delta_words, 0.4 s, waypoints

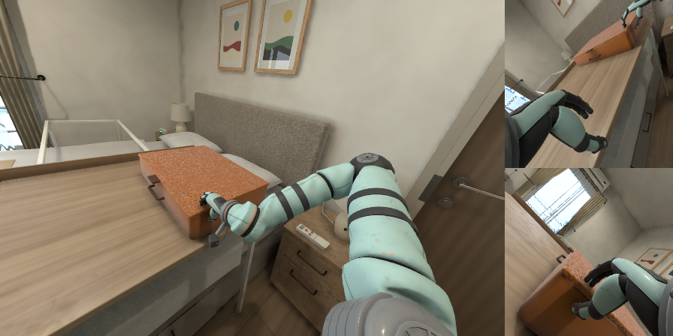R -95 367 428, -37 83 42, -54 -56 62, 41, tips 13 13 104, 18 66 105, 4 67 105. L -394 350 14, 11 99 13, 23 10 -97, 44, tips 12 -11 105, 18 -67 105, 4 -68 105. Base. Head -46 17. Camera 474, 6 42 91, 99 -14 0

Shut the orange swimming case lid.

R right 3 up 7 near 2 tipaway 0 open 4t500497500i500502500m499501500 L left 1 away 1 open 4t500502500i500497500m500498500 B500500500
